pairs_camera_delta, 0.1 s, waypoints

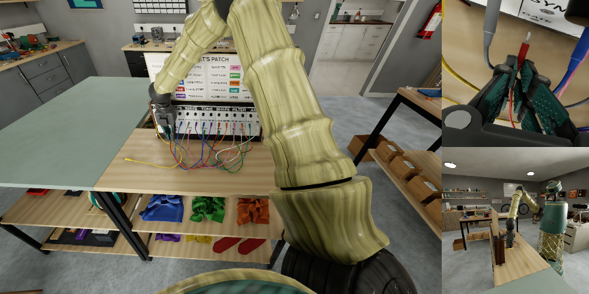R -242 -57 903, 0 71 70, 100 4 -4, 8. Base. Head -37 40. Camera 623, 0 -76 -65

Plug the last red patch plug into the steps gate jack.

position x=+1 y=+3 z=+6 rotation rx=+0.3 ry=+0.0 rz=+0.2 grip=-8 | base forward=+0 left=+0 turn_left=+0.0
